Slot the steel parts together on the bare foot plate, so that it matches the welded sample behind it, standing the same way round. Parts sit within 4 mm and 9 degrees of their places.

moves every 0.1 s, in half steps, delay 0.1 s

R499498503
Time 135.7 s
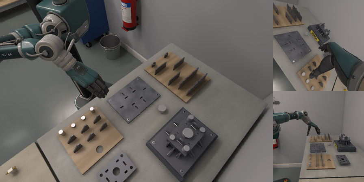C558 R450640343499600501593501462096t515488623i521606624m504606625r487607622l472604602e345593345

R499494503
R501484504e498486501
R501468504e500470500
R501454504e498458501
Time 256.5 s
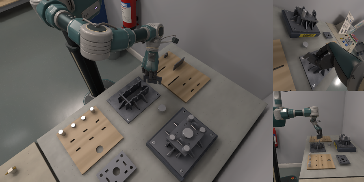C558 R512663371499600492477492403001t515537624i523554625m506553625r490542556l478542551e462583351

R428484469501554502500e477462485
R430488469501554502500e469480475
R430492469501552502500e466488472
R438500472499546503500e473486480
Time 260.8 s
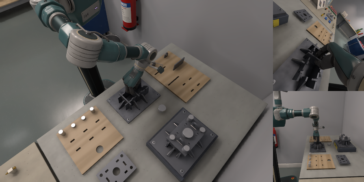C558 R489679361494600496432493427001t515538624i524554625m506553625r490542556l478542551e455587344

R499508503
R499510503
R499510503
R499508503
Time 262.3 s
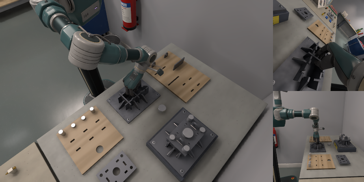C558 R489682361494600496432493427005t515535624i524555625m506554625r490542556l478542551e456589345

R523470526500484500500t500493500i500507500m500509500r500500503l501498502
R549470544500470500500t500494500i500507500r500499504l500499502
R572476565499456498500t500497500r500497504l500499504
R586484574497448499500i499501500r500499505l500499503
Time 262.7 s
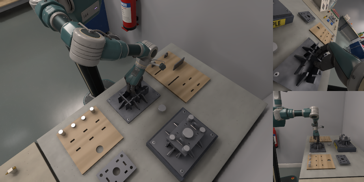C558 R496676366494600495442493419019t515529624i524564626m506564626r490542559l478541553e461585350

R587490578497442499500r500499505l501498504
R587492578499442498500r500501503
R587494576499442498500r500500502l501499503
R589496575499442498500r500500502l500500502e538514554
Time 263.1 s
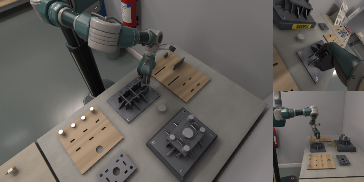C558 R514675381497600493478492403020t515529624i524564626m506564625r490540564l479539557e473585363

R589496575499444498500e532518550
R587500576499444498500l500500501e529530547
R589502577499442498500e523542538
R589504575501442497500
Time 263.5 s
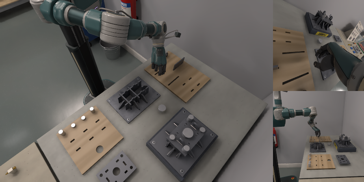C558 R532674395500600491517492402020t515529624i524564626m506564625r490540566l479539559e479590373

R588506574501444497500
R587506572500444496500
R577512567501450497500e498602518
R566514556501456497500e490616508
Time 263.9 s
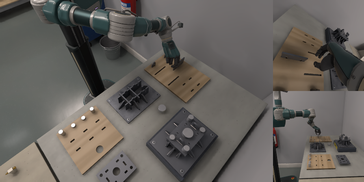C558 R551675410504600493554492416020t515529624i524564626m506564625r490540566l479539560e482598381

R543520529499472498500e488586509
R529514521499482496500e497530516
R511512511501492497500e498520505
hold
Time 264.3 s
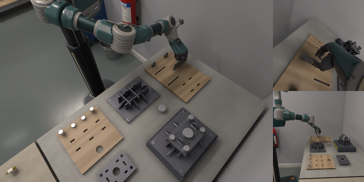C558 R559679418505600493569492428020t515529624i524564626m506564625r490540566l479539560e481610383

hold
hold
hold
hold
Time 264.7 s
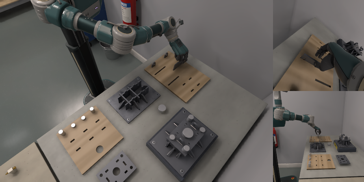C558 R560679418506600494569492428020t515529624i524564626m506564625r490540566l479539560e481610383

hold
hold
hold
R497500499
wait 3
R498508501t500505500i500494500m500495500
R498518501e496524506
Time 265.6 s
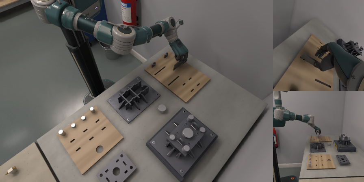C558 R560679417506600494569492428019t515530624i524564626m506564625r490540566l479539560e481610383

R498524501t500505500i500494500m500495500e494532507
R498522501t500504500i500494500m500495500e494530507
R498514501t500504500i500494500m500495500e495524504
Rt500504500i500493500m500494500e494518502
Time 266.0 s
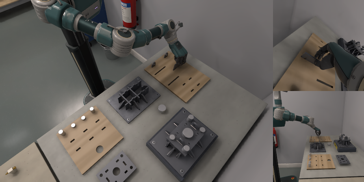C558 R560683417506600494569492428006t515536624i524556626m506557626r490540566l479539560e479616384

R498502501t500501500i500497499m500497500
R498500501t500509497i499495498m500497498r500500499l500500499
R498500501t501517493i498492496m500494496r500500497l501500497
R498496501t502523490i497489495m499492494e498510501
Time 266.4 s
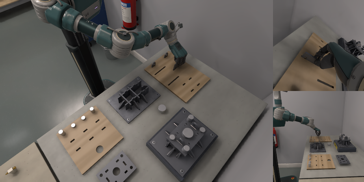C558 R560684417506600494569492428002t515537625i524554626m506554626r490540566l479539559e479617384

R498488501t502521491r500500497l501501497e497508499
R496478501i497488495m499490495r500500497l501500497
R495470498498502501500r500500497l500500498
R488466492498508501500r500500497l500500498
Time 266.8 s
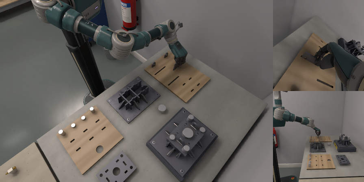C558 R559681417506600494569492428001t515538624i525553626m505554625r490540562l479539555e479617383

R469462480500522500500
R450460465500536500500t503521492r500501497l500501498
R435464452500548500500
R428468446500554500500e490490468
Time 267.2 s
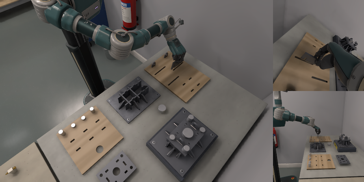C558 R554675413505600493559492420001t515538624i525553625m506554625r490540559l479540553e478615379

R424470446500558500500r499501498l500501499e490472463
R424470446500558500500e495454464
R424472446499558503500e495442465
R423474444499558503500r500502499l500501499e494440466
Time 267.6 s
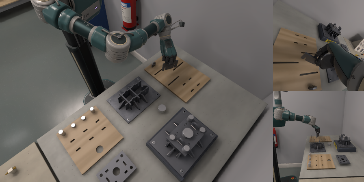C558 R538669401503600492519492402001t515538624i525553625m506554625r490542556l478541551e475607369

R423476444501558502500e488442464
R423478444501558502500e483440461
R423478444501560502500e482434464
R423480444499560503500
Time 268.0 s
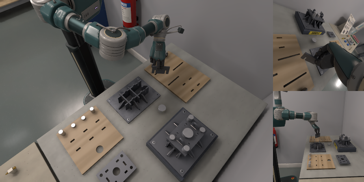C558 R522665389499600492480492402001t515538624i525553625m506554625r490543556l478542550e472595361

R423482444499558503500
R424486446501556502500
R432492451500552500500
R441498458500546500500
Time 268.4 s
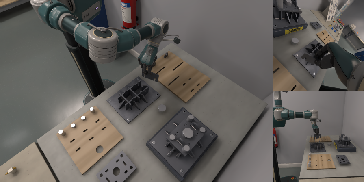C558 R507662378496600493444492417001t515538624i525553625m506554625r490543556l478542550e463594351

R458504473499532503500t504522491i495488495m500491495
R475506484499520503500
R488504496
R496502500500504500500
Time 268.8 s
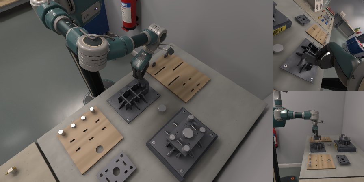C558 R499663372494600493429491431001t515538624i523553626m506554625r490543556l478542550e459594347

hold
hold
hold
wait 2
R500500504497500497500e505486502
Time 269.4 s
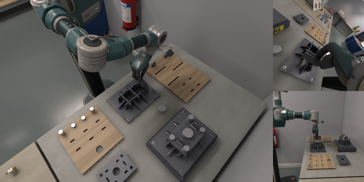C558 R499663372494600493428491431001t515538624i523553626m506553625r490543556l478542550e459595347

R498504505495498493500e506482504
R498506507495498493500
R498508505496500495500e505490502
R497510503497500497500
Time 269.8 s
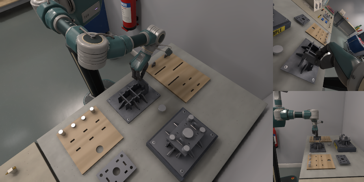C558 R499665373498600491428492431001t515538624i523553626m506553625r490543556l478542550e460592348

R499510503497500497500
R500512504
R499510503
R499508503
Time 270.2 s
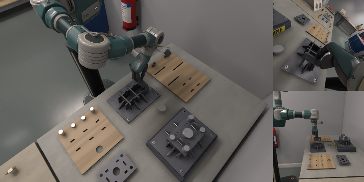C558 R499667373499599489428492431001t515538624i523553626m506553625r490543556l478542550e460593348

R499508503
R500510504
R500510504
R500510504
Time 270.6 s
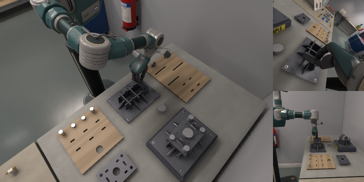C558 R499670373499599489428492431001t515538624i523553626m506553625r490543556l478542550e461594349

R501508504
R502510506m499492496
R502510506
R500510504
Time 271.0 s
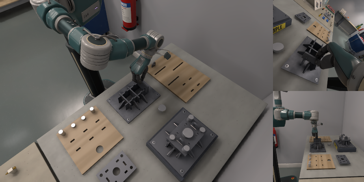C558 R499672373499599489428492431001t515538624i523553626m506553625r490543556l478542550e461595349

R499508503
R499508503
R499510503
R499510503
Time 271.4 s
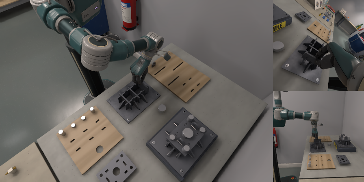C558 R499674373499599489428492431001t515538624i522553626m506553625r490543556l478542550e461597350

R499510503
R500510504
R500510504
R500508504t503521491m500492497e522450519
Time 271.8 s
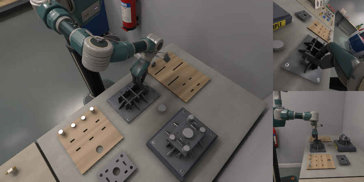C558 R499677373499599489428492431001t515538624i522554626m506554625r490543556l478542550e462598350

R500508504e525452521
R501506504e513474512
R500510504
R501510502
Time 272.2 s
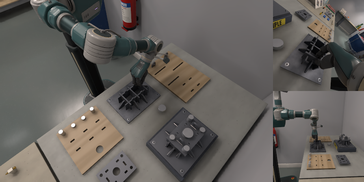C558 R499679373499599489428492431000t515538624i523554626m506554626r490543556l478542550e465592353

R501510502
R500508504
hold
hold
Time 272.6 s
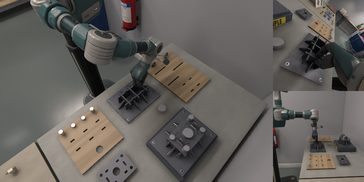C558 R499681373499599489428492431000t515538624i523554626m506554626r490543556l478542550e465594353

hold
Rt501510497i499493498m500495498
Rt500499500i500499500m500499500
R499496503i500501500m500501500
R499492503t500499500i499501500m500501500
R499484503t500498499i499502499m500502499
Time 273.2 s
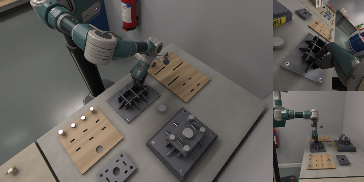C558 R499681373499599489428492431004t515537624i523556627m507556626r490543556l478542550e465593353

R499476503i500502499m500502499
R499474503t500492500i500510499m500509499r500498504l500499503
R499478503i501509500
R499486503t500495501i501506500r500498507l501498506
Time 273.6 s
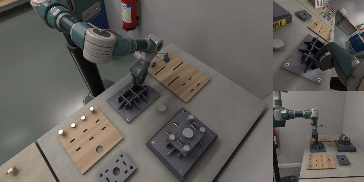C558 R499677373499599489428492431015t515532624i522562625m507562625r490542558l478541552e464591352

Rl500499503
Rr500500504l501498503
Rr500500502l501499503
Rr500500502
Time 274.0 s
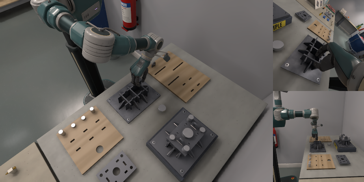C558 R499675373499599489428492431022t515528624i523566626m507565625r490541564l478539557e464590352

Rt500499500i500502500m500499500
Rt500490502i500512502m499493496
Rt500476502i497526502m498479476
Rt500467500i493533499m499479459
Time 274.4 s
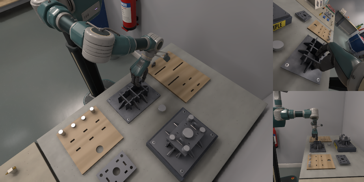C558 R499675373499599489428492431030t515522626i523574627m506560622r490541565l479539559e464590352

Rt500470497i493526496m500489463
Ri495514496m501499479r500500501l500500501
Rm501499492
Rm501500495
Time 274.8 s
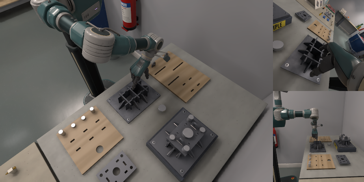C558 R499675373499599489428492431070t515489623i516605624m506543579r490541566l479539559e464590352

Rm500501496
hold
hold
hold
R499492492t500511501i500494501
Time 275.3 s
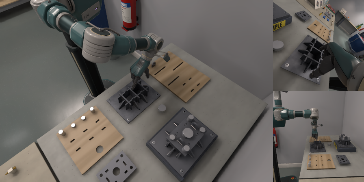C558 R499675373499599489428492431071t515488623i515604624m506544574r490541566l479539560e464590352

R495488476502500499500t500516501i500489501
R488486447504500499500t500509501i500488500
R481488417505500496500t500503500i500495499
R480492390507500495500t500509501i500498501m500500499r500500499l500500499
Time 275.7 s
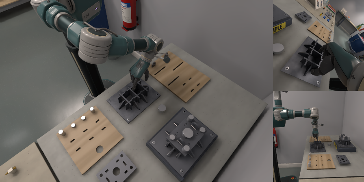C558 R498673366500600491428493431052t515501624i515591626m506544574r490541566l479539560e457587346

R477496378507500495500t500503500i500499500m501500500l500501500
R475500373507500495500t500505501i500493500m500500499l500500499
R475500373506500493500t500509500i500487499m500500497r500500497l501501498
R475504373506500493500t500498500i500502500m500500501r500500501l501500500e433494465
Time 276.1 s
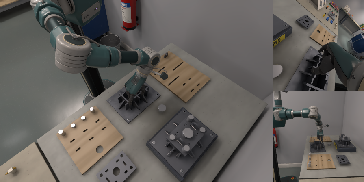C558 R493673341503600497428500431044t515506625i515586626m506544573r490541565l478539559e441586335

R475506373507500495500l500500501
R476508374507500495500m500500502r500500502
R476512374507500495500
R474516375504500494500
